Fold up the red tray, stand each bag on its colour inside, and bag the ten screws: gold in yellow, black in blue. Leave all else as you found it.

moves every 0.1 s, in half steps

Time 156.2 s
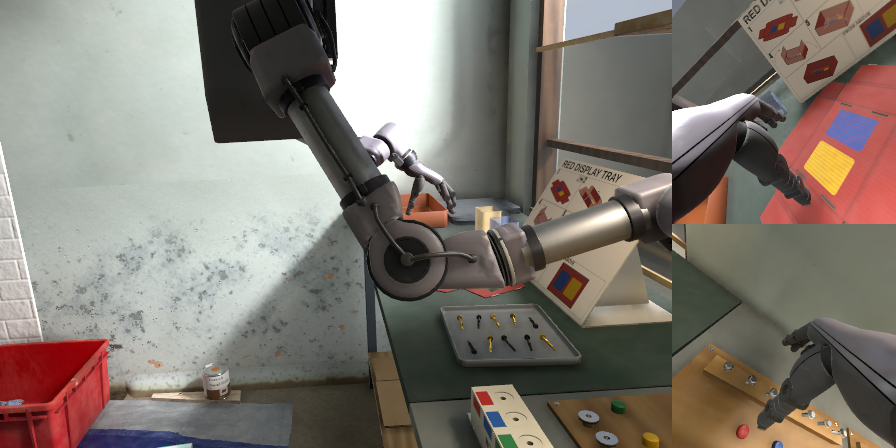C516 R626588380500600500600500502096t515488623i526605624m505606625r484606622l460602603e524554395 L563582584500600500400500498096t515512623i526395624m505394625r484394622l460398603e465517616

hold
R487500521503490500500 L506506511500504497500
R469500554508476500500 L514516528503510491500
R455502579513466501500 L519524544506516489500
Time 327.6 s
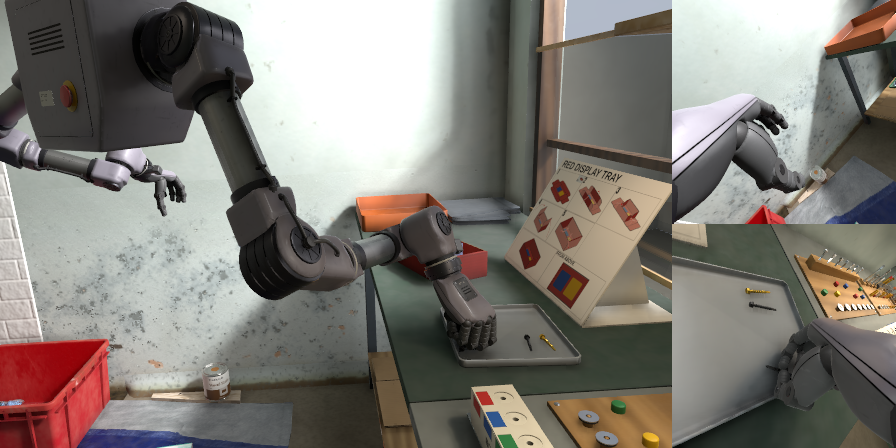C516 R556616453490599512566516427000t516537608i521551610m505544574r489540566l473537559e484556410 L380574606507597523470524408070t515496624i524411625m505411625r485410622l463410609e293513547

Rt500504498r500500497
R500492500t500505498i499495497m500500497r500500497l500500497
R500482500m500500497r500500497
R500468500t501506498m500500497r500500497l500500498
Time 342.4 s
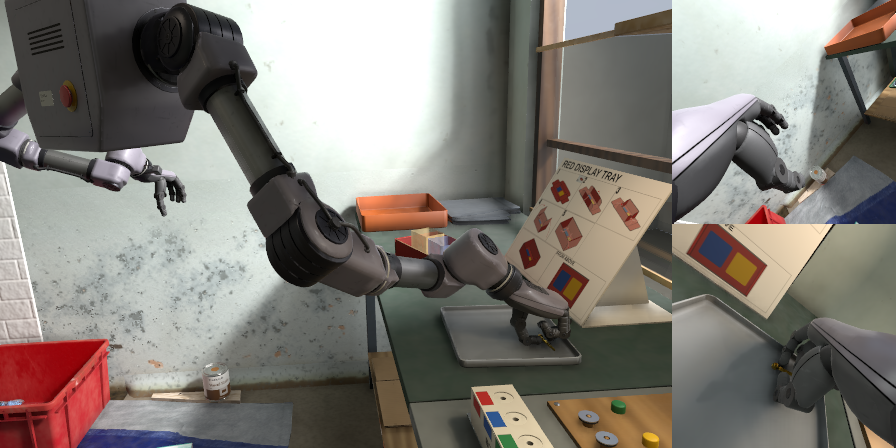C516 R591616453515599500599485498001t515535608i522558610m505543574r489540566l473537559e493551409 L380574606507597523470524408070t515496624i524411625m505411625r485410622l463410609e293513547

Ri499495500
Rt500503501i499495500
Ri499495500
Rt500503500i499496499
Rt501500499i500499499
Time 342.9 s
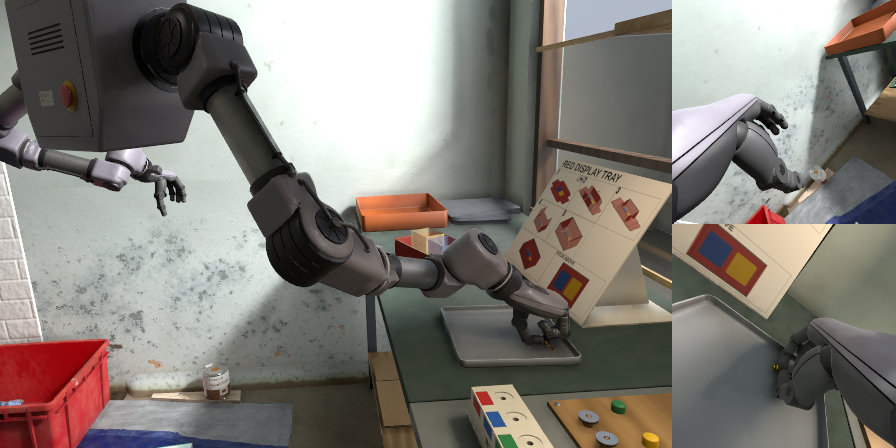C516 R591616453516599500599484498000t515537608i521552610m505543574r489540566l473537559e493551409 L380574606507597523470524408070t515496624i524411625m505411625r485410622l463410609e293513547

Rt501503498i500497497m500500498r500500499l500500499
Ri500496497m500500497r500500497l500500498
Rm500500497l500500497
R500492500t501504498i500496498m500500497r500500497
R500482500t501505498i500495498m500500497r500500497l500500498
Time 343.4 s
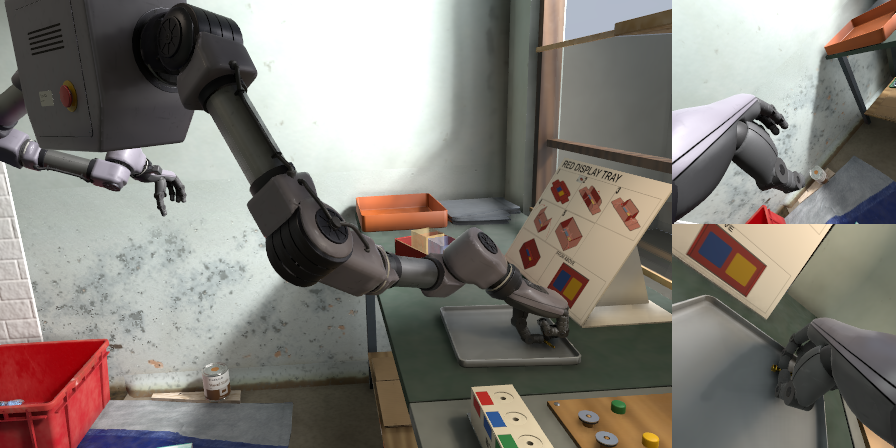C516 R591615453515599500599485497000t516538608i521552609m505543571r489540563l473537557e493551409 L380574606507597523470524408070t515496624i524411625m505411625r485410622l463410609e293513547

R500468500i500494497m500500497l500500498
R500460500t501506497m500500497r500500497l500500498
R500472500
R500490500m500500497r500501497l500501498
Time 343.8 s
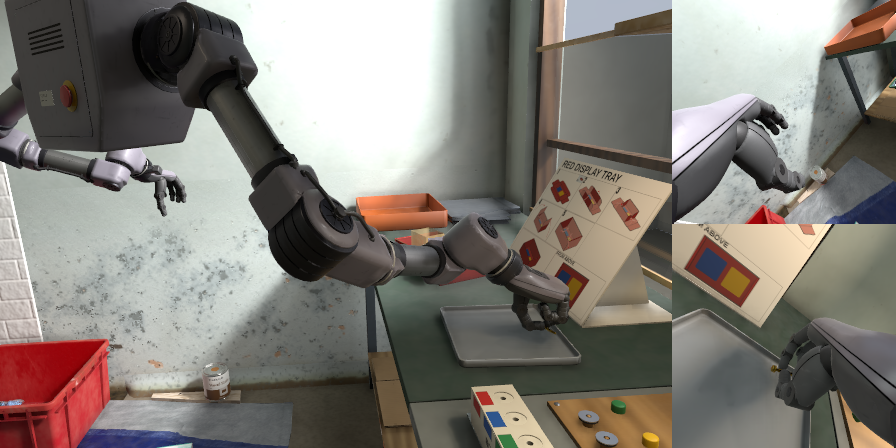C516 R591609452516599500599484497000t515538608i521552610m505543567r489540559l473537554e495548405 L380574606508597523470524408070t515496624i524411625m505411625r485410622l463410609e293513547

hold
Rt501506497i499494496m500500497r500501498l500501498
R499496507
R489486543499498501500
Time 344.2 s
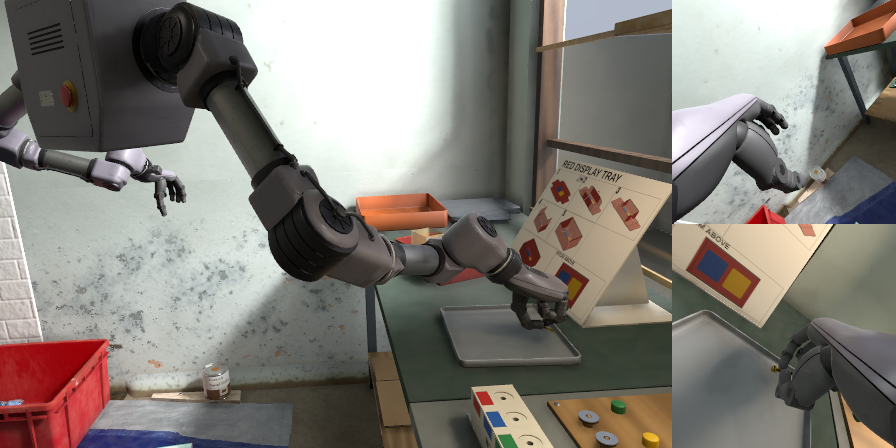C516 R591608454516599500599484498000t515538608i521552610m505543564r488541557l473539552e495548405 L380574606507597523470524408070t515496624i524411625m505411625r485410622l463410609e293513547

R479474584500496503500m500501499r500502499l500501499
R472468608500496503500
R472466608499496504500
R471466606499496504500
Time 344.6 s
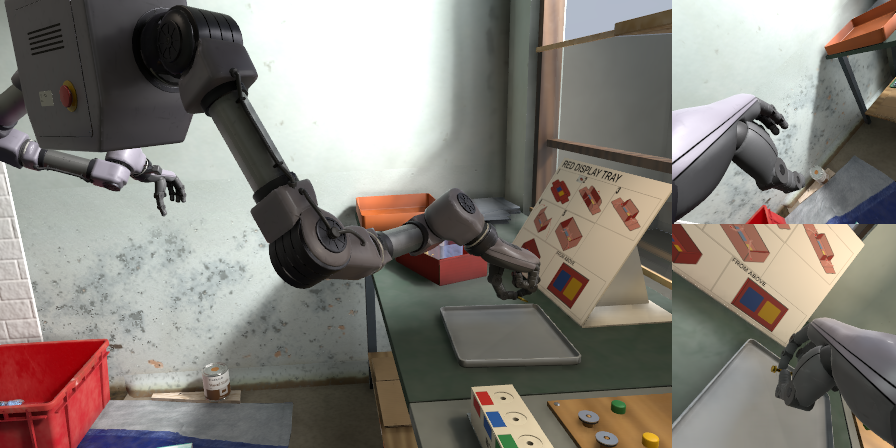C516 R585601475513599500599487501000t515538608i521552610m505544563r488543556l472540551e493556418 L380574606507597523470524408070t515496624i524411625m505411625r485410622l463410609e293513547

R472466608500496506500
R472468608500496506500
R471466609500496506500
R472466608500496503500
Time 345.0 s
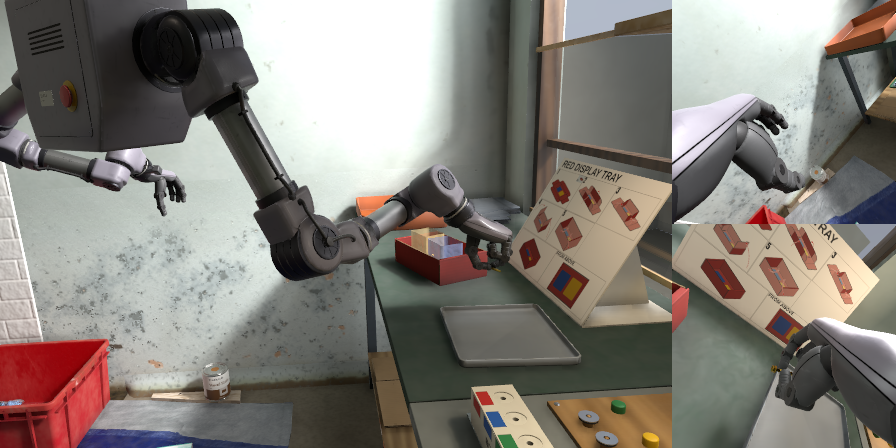C516 R579594498510600500599490503000t515538608i521552610m505544563r488543556l472540551e489562440 L380574606507597523470524408070t515496624i524411625m505411625r485410622l463410609e293513547

R472468608500496503500
R471476609500496506500
R471484609500496506500
R471492609500496503500
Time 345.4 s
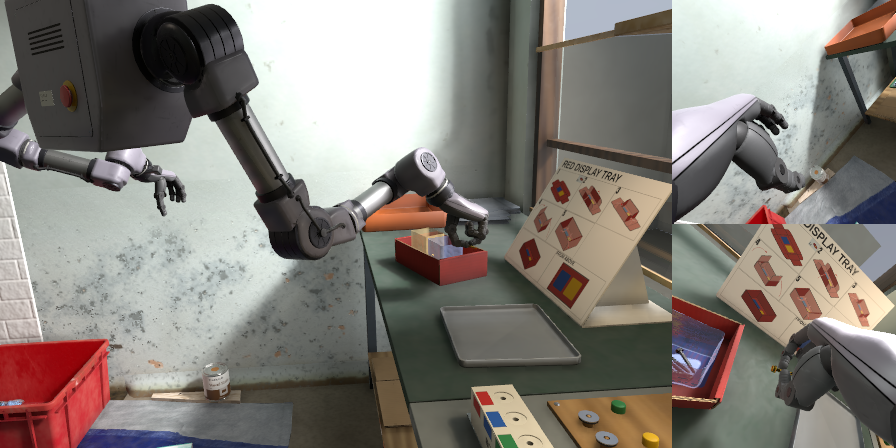C516 R573590521507600500600493506000t515538608i521552610m505544563r488543556l472540551e486562464 L380574606507597523470524408070t515496624i524411625m505411625r485410622l463410609e293513547

R471498609500496503500
R470502611500496506500
R471502612500496506500
R471502615501496504500
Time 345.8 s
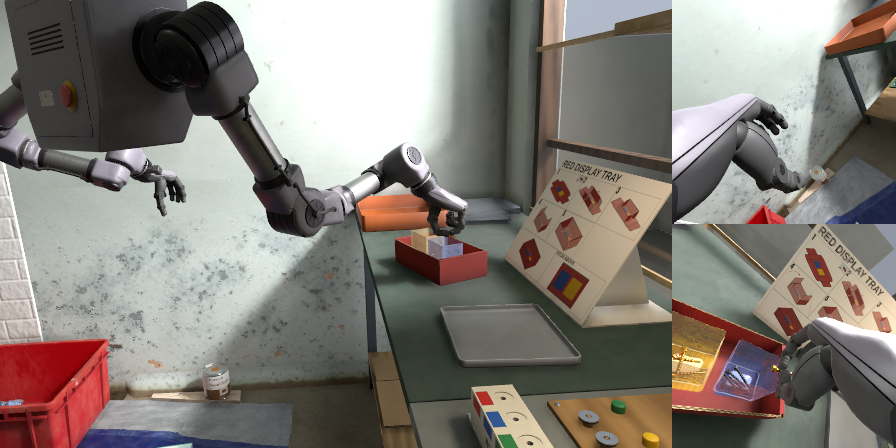C516 R567590544503600500600497509000t515538608i521552610m505544563r488543556l472540551e482556484 L380574606507597523470524408070t515496624i524411625m505411625r485410622l463410609e293513547

R471502615500496503500
R470502611500496503500
R471504609500496503500t501505498i500495497l500501500
R478514585500496503500t500502499i500498499l500501500
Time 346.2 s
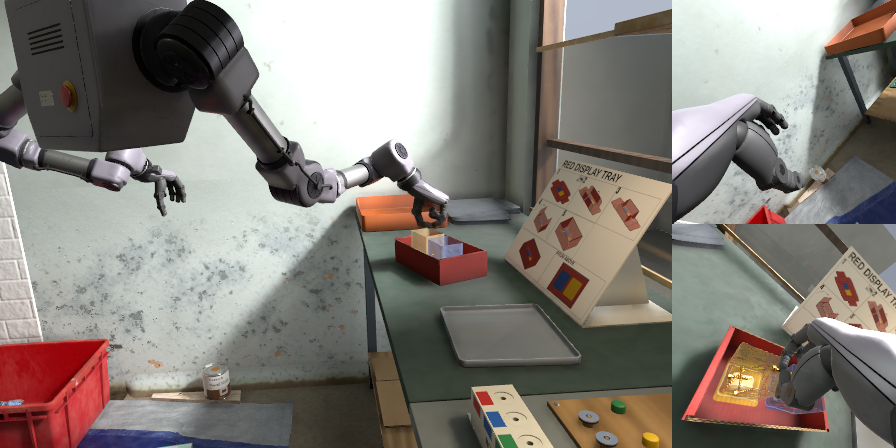C516 R561591564501600500599499512000t515538608i521552610m505544563r488543556l472540551e482545500 L380574606507597523470524408070t515496624i524411625m505411625r485410622l463410609e293513547

R486524554t500499500i500501500l500499500
R492524526l500499500
R499514507501500501500t500499500i500501500
Rt500498500i500503500m500500501r500499501l500500501
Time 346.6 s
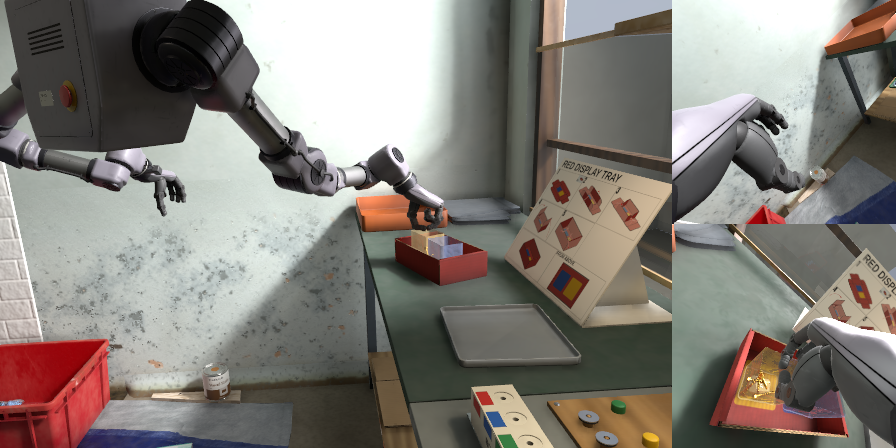C516 R559595572500600500599500513000t515537608i521553610m505544563r488543556l472539551e483539506 L380574606507597523470524408070t515496624i524411625m505411625r485410622l463410609e293513547

R501502499t501494500i501507500m500499506r500498505l500499504
Ri501508500r500497506l500499505
Rm500500506r500498507l500499505
Rt500500501i500502500m500500506r500499505l500499504
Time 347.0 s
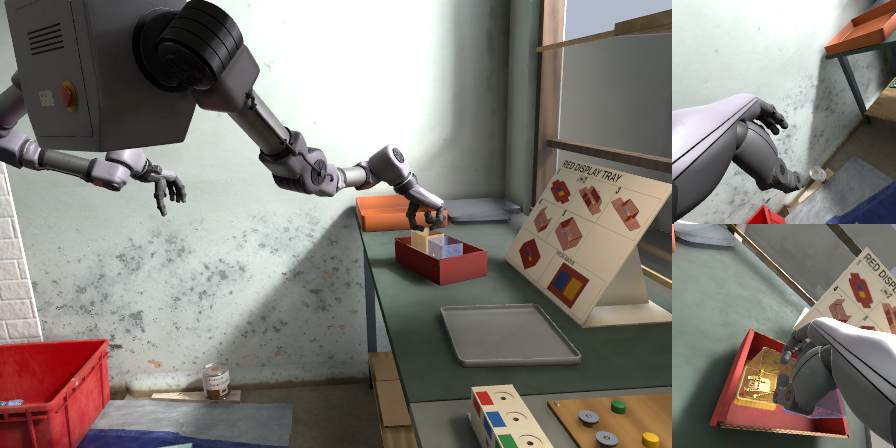C516 R559595572500600500599500513006t516532608i522561610m505543569r489540562l473538556e483539505 L380574606507597523470524408070t515496624i524411625m505411625r485410622l463410609e293513547

R501490499t500500501i500501500r500500504
R501464499t500496500i501504500m500500503l500500502
R497442492t500498500i500502500
R491440477t500496500i501504500
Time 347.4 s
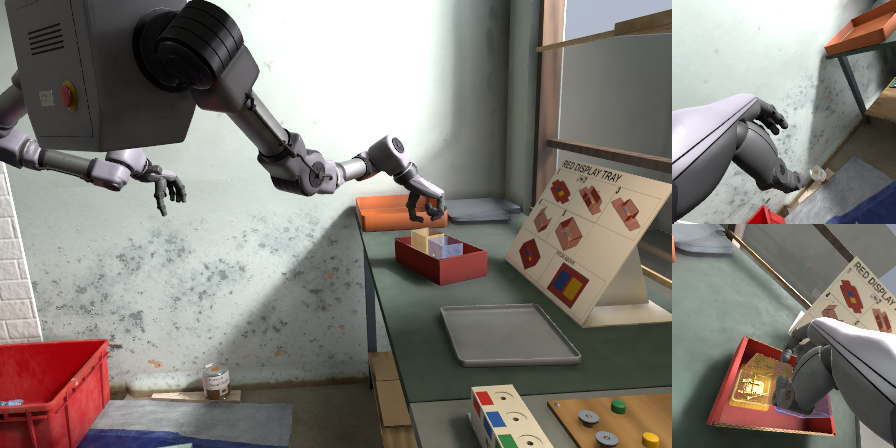C516 R559586571500600500599500513009t516529609i522564610m505543574r489540566l473538559e482540505 L380574606507597523470524408070t515496624i524411625m505411625r485410622l463410609e293513547

R484452453t500498500i500502500
R477466429t500495500i501505500
R473474411t500499500i500501500
R470478405t500496500i500504500
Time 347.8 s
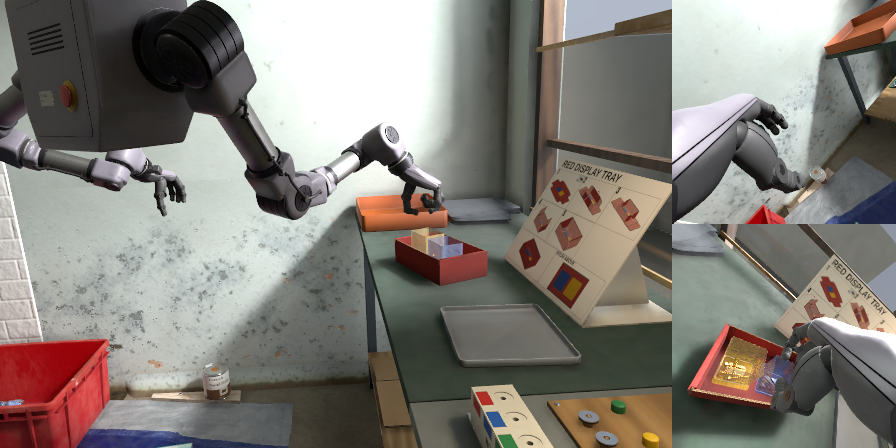C516 R554579555500600500599500513015t516526609i523567610m505543574r489540566l473538559e476550497 L380574606507597523470524408070t515496624i524411625m505411625r485410622l463410609e293513547

R471478404t500498500i500502500
R471476404t500495500i501505500
R471476404t500498500i500501500
R470476403t500496500i500504500
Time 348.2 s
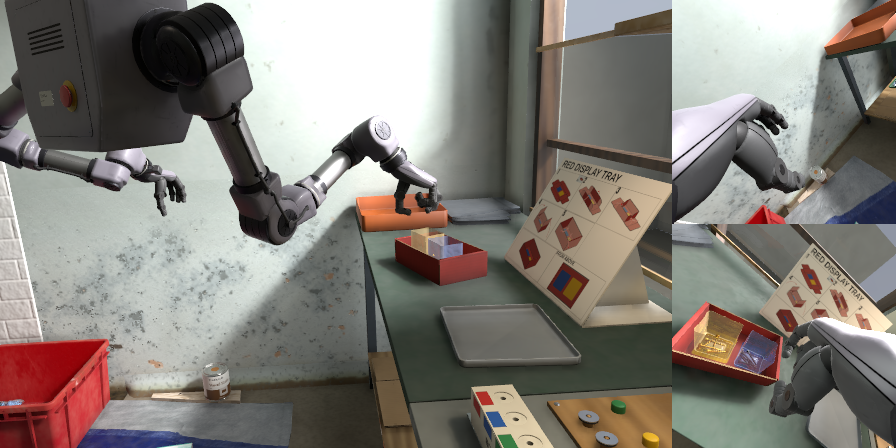C516 R548574536500600501599500513021t516522609i523571610m505543574r489540566l473538559e469559485 L380574606507597523470524408070t515496624i524411625m505411625r485410622l463410609e293513547

R474480418t500493500i501506500
R486490455t500490505i501509505
Rt500489510i501510509
R501500501t500489513i501511513
